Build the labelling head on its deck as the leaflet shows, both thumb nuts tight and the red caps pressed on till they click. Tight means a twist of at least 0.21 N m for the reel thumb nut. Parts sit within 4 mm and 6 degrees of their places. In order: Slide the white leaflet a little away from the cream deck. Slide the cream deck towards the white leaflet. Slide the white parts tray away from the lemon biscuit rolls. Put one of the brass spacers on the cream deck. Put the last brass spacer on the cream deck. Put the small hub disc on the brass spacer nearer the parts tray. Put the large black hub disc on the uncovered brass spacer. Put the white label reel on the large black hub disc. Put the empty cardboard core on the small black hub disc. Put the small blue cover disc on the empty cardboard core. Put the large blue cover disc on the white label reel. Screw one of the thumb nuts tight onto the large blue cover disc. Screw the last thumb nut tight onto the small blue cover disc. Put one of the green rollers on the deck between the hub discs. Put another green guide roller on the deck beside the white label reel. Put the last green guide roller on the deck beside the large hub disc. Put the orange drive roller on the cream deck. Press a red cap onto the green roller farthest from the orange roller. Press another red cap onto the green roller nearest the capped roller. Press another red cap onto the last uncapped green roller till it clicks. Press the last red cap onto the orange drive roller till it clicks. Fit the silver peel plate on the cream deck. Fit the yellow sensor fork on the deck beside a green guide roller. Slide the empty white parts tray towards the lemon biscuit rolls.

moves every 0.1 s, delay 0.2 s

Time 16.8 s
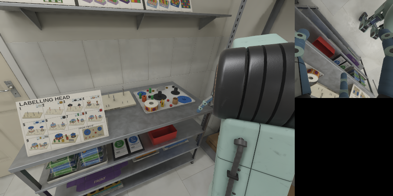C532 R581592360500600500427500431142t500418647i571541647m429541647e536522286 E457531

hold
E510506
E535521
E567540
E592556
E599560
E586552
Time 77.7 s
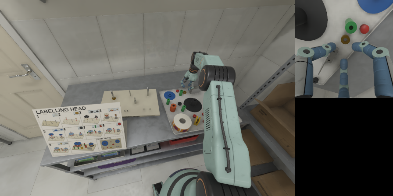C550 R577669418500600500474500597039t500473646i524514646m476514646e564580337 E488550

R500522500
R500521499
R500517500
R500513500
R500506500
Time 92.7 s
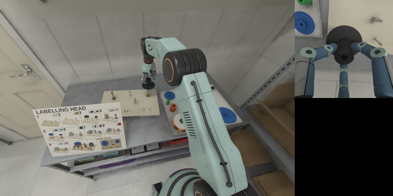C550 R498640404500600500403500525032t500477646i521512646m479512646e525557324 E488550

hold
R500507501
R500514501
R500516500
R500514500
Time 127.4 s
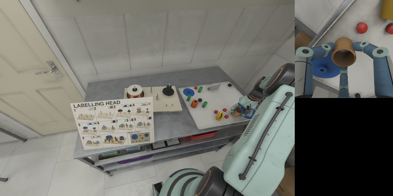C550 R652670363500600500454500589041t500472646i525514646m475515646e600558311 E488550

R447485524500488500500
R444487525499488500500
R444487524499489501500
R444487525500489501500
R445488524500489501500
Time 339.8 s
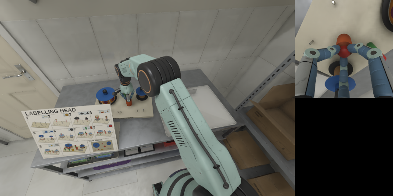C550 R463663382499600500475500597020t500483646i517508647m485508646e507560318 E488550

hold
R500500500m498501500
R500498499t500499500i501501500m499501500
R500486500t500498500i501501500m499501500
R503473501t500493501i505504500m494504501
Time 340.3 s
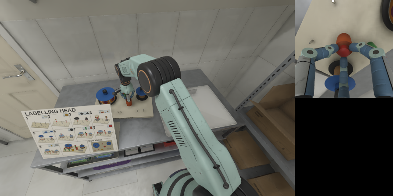C550 R464663382499600500475500597028t500478646i520510647m481511646e507560318 E488550

R514463503t500485501i512508500m487508501
R527462507m488507500
R542475512
R553493515
R558504517
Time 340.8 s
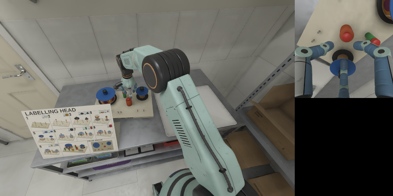C550 R472647385499600500475499597054t500464647i530517647m470518647e515551316 E488550

R559509517500499499500
R559511516
R560511516
R559510516
R558510517
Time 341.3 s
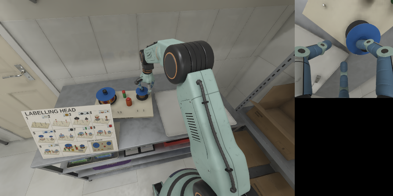C550 R504651394499600500474500597058t500463647i532518647m468519646e530550320 E488550

R559511517
R560511516
R559510516
R559511516
R558511517
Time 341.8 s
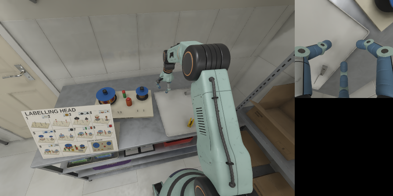C550 R536656403499600500474500597059t500463647i532518647m468519646e545555327 E488550

R558510517
R555510515
R552509514500499500500
R545508513
R537507511501500499500
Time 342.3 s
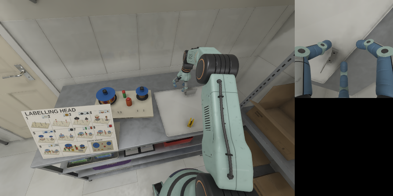C550 R567662413499600499474500597059t500463647i532518647m468519646e560569333 E488550

R529506508
R522504506
R512502504
hold
hold
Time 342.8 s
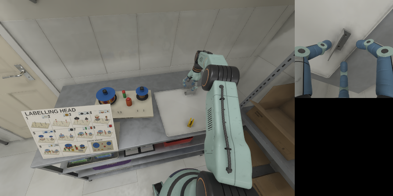C550 R584665418499600500474500596059t500463647i532518647m468519646e567579336 E488550

hold
hold
R500509500
R500518500
R500523500
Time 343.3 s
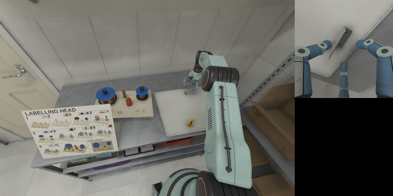C550 R584665418499600500474500596059t500463647i532518647m468519646e567579336 E488550

R500523501
R500523501
R500522501
R501519500
R501514500
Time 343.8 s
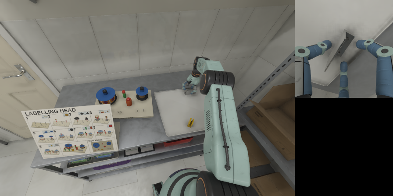C550 R584678418499600500474500596059t500463647i532518647m468519646e568587338 E488550

R500508500
hold
Rt500506499i495498500m504498500
hold
Rt500506500
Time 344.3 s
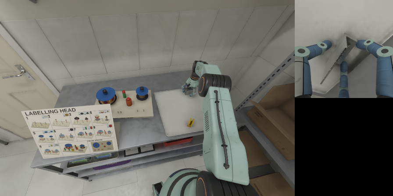C550 R584682418499600500474500596057t500464647i532518647m468518646e568590338 E488550

Rt500504500i496498500m504498500
Rt500504500i496498500m504498500
Rt500505500i496497500
Rt500505500i496497500m504498500
Rt500504500i496498500m503498500
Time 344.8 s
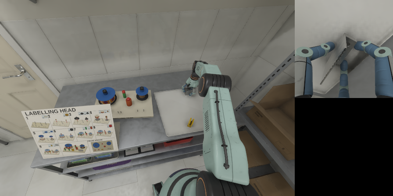C550 R584682418499600500474500596043t500472646i526515646m474515646e568589338 E488550

Rt500499500i500499500m503498500
Rt500499500i501500500m504497500
hold
Rm504497500
Rm504497500
Rm502498500
Rt500506498i493496498m506496497
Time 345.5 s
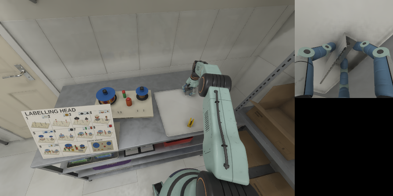C550 R584682418500600500474500596039t500472647i525515647m478514647e568589338 E488550

Rt500511496i487493495m512492494
Rt500514495i483490493m516490492
Rt500513495i488491494m512490493
Rt500515494i493491496m508490495
Rt500514495i497491498m504490497
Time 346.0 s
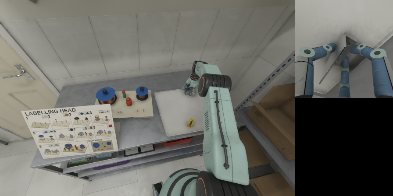C550 R584683418500600500474500596026t500474646i515512644m487512643e568590338 E488550

Ri498491498m503489497
R499499499
R491491496i498490497m503488496
R481483491
R467481484500501500500t500516494i499490498m502489497
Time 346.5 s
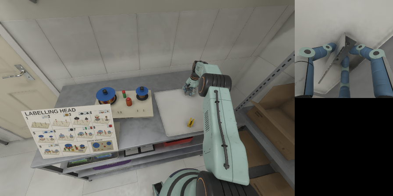C550 R583681417499600500474500596026t500473647i515511644m487511644e567587338 E488550

R455484477500503500500
R447487473500504500500t500516493i500490498m501488497
R445489472499504500500t500515494i492494495m508492495
R443490471499504500500
R444491472499503501500
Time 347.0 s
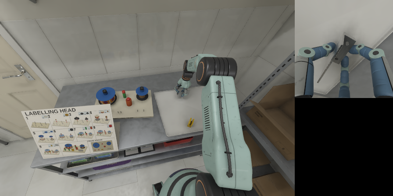C550 R559674405500600501479499598026t500473647i515511644m487510644e554564331 E488550

R444491472499503501500t500515494i496493497
R444491472499503500500i496493497
R443490471499503500500
R444491471499504501500
R443491472500504501500
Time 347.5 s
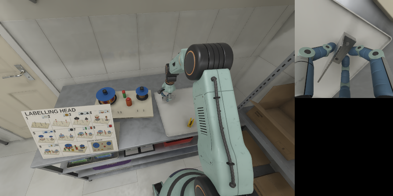C550 R528669389500600500485500599023t500473647i512511643m489511643e538550323 E488550

R444491472500503500500
R445491473499503500500
R450493475499503501500
R457496478499503501500
R464499482499503501500
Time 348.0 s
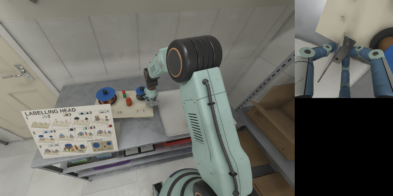C550 R498665373500600500491500600023t500473647i512511643m489511643e524544314 E488550

R475505487
R485510492500500500500
R493508497
hold
hold
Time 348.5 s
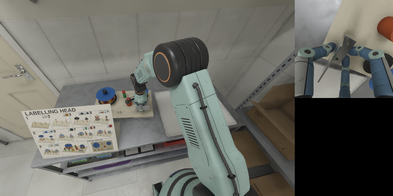C550 R486668367500600500494500600023t500473647i512511643m489511643e517545312 E488550

hold
R500500500499500500500
R500502500497500500500
R501504501496501499500
R501504502496501498500
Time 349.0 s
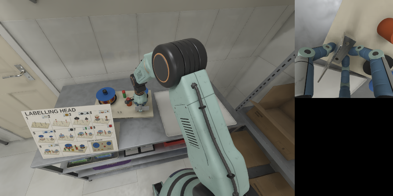C550 R486669367500600498494502600023t500473647i512511643m489511643e517546313 E488550

R501504502496500499500
R500504501497500499500
R500505500
R500504500
R500504500
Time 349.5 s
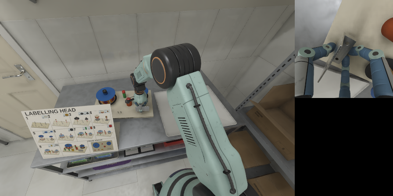C550 R486672367502600493495508600023t500473647i512511643m489511643e516550316 E488550

R500504500
R500505500
R500505500
R500504500
R500503500
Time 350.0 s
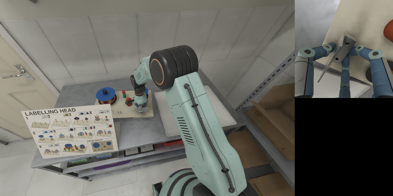C550 R486675368502600493495507600023t500473647i512511643m489511643e516552317 E488550

R500504500
R500504499
R500503499
R500501500
hold
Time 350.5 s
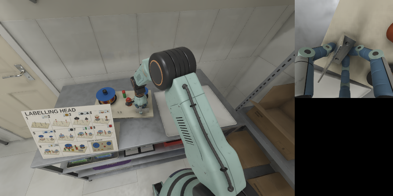C550 R486677367502600493495507600023t500473647i512511643m489511643e515553318 E488550

hold
R500500500t500508497i498496498m502495498
Rt500499500i499500500m501500500
Rt500498500i502501500m498501500
Rt500496500i504502500m496502500
Rt500493500i511504502m487505502
Ri514504503m483505503
Rt500498500m487503503
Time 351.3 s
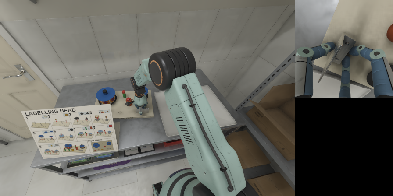C550 R486677368502600493495507600033t500468647i516513643m485514644e515554318 E488550

Ri507502502
Ri506502502m494501501
Ri506502502m494501501
Ri506502502
R500502500i506502502m496501501
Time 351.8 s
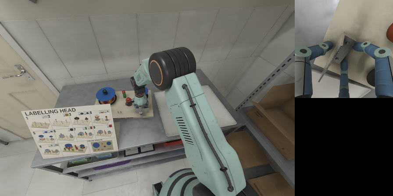C550 R486677368502600493495507600049t500466647i526516645m472516646e515553318 E488550

Ri506502502m497501501
R500495500i507502502
R501482499m498501501
R508468497500501500500t500504499i497498500m504498500
R519459494500502500500i494498499m505498499
R534464490501505500500i494498499m506498500
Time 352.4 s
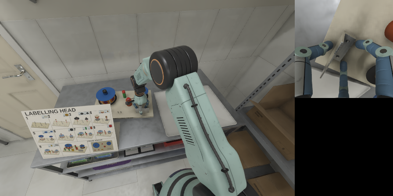C550 R487671367502600493495507600055t500466647i533518648m468517647e517548314 E488550

R548480485501509500500t500504499i494498498m505498498
R557494482501511500500t500499500i499500500m501500500
R559502482501511499500t500504499i494496498m506496498
R560505481501511499500t500499500i500500501m500500501
R560506481501511499500t500504500i495497499m505497499
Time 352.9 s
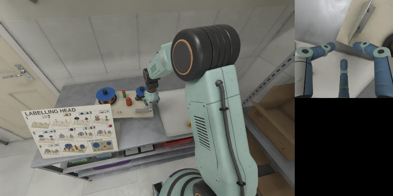C550 R510659360500600495509505599043t500471646i525515646m475515646e532534306 E488550

R560506481501511499500t500498501i502501501m497501501
R559506481501510499500
R558506482502510500500m497502501
R555506483502510500500
R550505485501509499500
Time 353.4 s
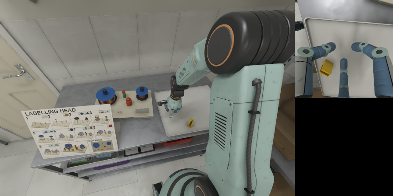C550 R543663351499600498529502596041t500471646i524514646m475514646e547529301 E488550

R542504487500507499500
R534504489500506499500
R526503492501505499500
R517502495
hold
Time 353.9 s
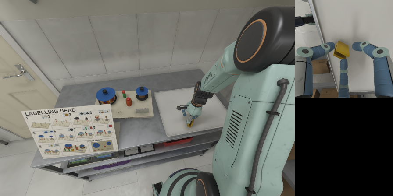C550 R568665343499600500543500590042t500470646i525514647m475515647e558528300 E488550

R501500500
hold
R500500500500501500500
hold
hold
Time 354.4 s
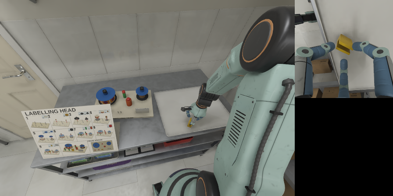C550 R569665343499600500544500590042t500470646i525514647m475515647e558528299 E488550

R500508500
R501516499
R501519500
R501518500
R500515500
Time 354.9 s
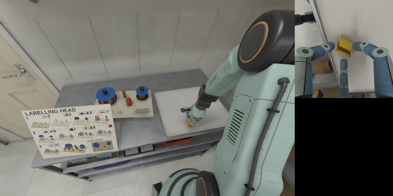C550 R570670342499600500544500590042t500470646i525514647m475515647e560531304 E488550

R500512500
hold
R500502500
hold
Rt500505500i496498500m504497500
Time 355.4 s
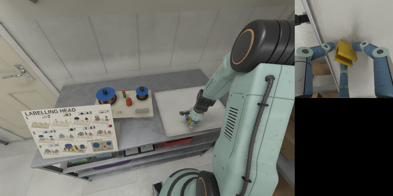C550 R570676343499600500544500590042t500470646i525514647m475515647e560534307 E488550

hold
Rt500505500i496498500m505497500
Rt500505500i496497500m505498500
Rt500505500i496497500m505498500
Rt500505500i496497500m505497500
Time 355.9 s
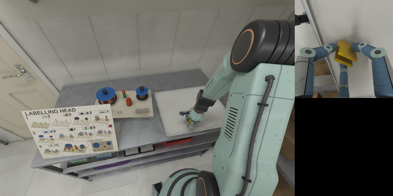C550 R570676343499600500544500590031t500477646i521512647m480512647e560534308 E488550

Rt500505500i498499500m501499500
Rt500503498i495498497m505497497
Rt500507496i489494494m511494494
Rt500509495i485492492m515492492
Ri486493494
hold
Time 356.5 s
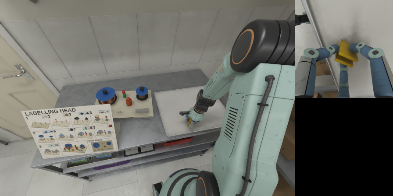C550 R570676342499600500544500590024t500481646i518510646m482510646e560534307 E488550

hold
R498486500
R494471501500501500500
R480465503500505500500
R465465505500509500500
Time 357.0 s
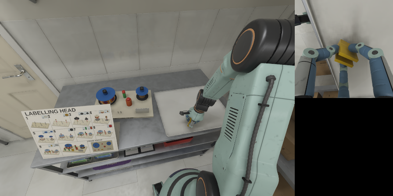C550 R569670343499600501545500589023t500482645i517509646m482509646e559530303 E488550

R451474508499512500500m515495494
R442485510499515500500
R438491512500516501500
R437492511500515501500
R437493511500515501500
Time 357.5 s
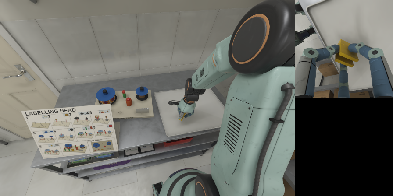C550 R545658346500600500562499578023t500482645i518509646m483510646e545525295 E488550

R437494511500515501500t500507497i486495493m514494493
R437494511500516501500
R437493511500516501500
R437493511500515501500
R437493511500515501500
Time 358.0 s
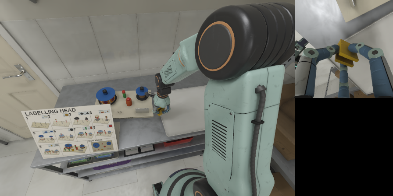C550 R511654352501600501582499557023t500482645i518509646m483510646e531528297 E488550

R437494511500515501500
R438494511500515501500
R438493511500516501500
R438494511501516501500
R440499510501516501500i485495493m515495493
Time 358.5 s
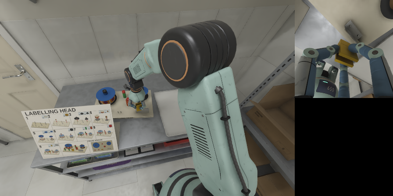C550 R477650357501600500595499531023t500482645i518509646m483509646e515536301 E488550

R446506509500516501500
R460518508500511501500
R474526505
R487527503
R496522501
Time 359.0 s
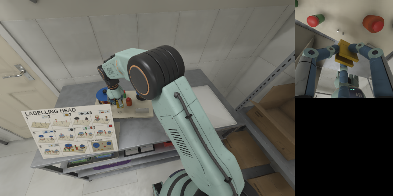C550 R449654362501600500600499506023t500482645i518509646m483510646e501551306 E488550

R500513500
hold
hold
hold
R500501500
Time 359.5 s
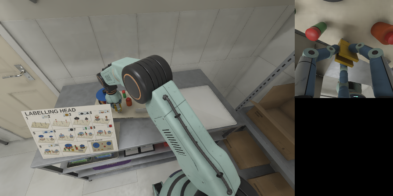C550 R447662362500600501600500506023t500482645i518509646m483510646e499554308 E488550

R500503500500500499500
R500505500
R499505500500500499500t500506498i485496493m516495492
R499505500499500499500
R500505500499500499500
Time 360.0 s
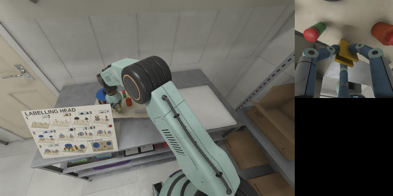C550 R447664362501600500600499506023t500482645i518509646m483510646e498556308 E488550

R500505500
R500505500
R500505500
R500505500
R500505500
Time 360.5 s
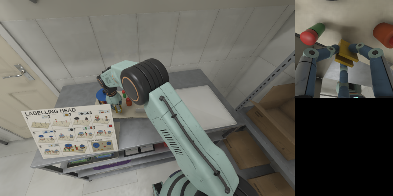C550 R447666362502600500600498506023t500482646i518510646m483510646e497558309 E488550

R500505500
R500505500
R500505500
R500505500
R500505500
